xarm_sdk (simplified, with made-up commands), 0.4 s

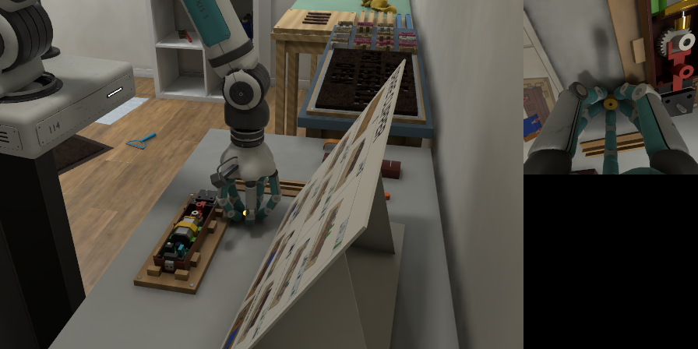R 484 63 817, 0 0 -100, -46 89 0, 29, tips 0 -23 147, 21 -7 147, 13 18 147, -13 18 147, -22 -7 146. Base. Camera 788 -694 1364, -30 82 -50, 94 34 0
arm.set_servo_cartesian([483.7, 62.9, 817.4, 179.9, -0.2, -152.8])
arm.set_gripper_position(156)
arm.move_thumb(0.0, -22.8, 146.6)
arm.move_index(21.1, -6.9, 146.7)
arm.move_middle(13.3, 18.1, 146.5)
arm.move_ring(-13.1, 18.1, 147.0)
arm.move_little(-21.8, -7.2, 146.3)
base.move(0.0, 0.0, 0.0)

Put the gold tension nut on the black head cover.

arm.set_gripper_position(20)
arm.move_thumb(0.0, -15.8, 146.7)
arm.move_index(13.4, -3.9, 146.9)
arm.move_middle(8.3, 11.4, 146.8)
arm.move_ring(-9.0, 13.0, 146.5)
arm.move_little(-14.2, -4.7, 146.3)
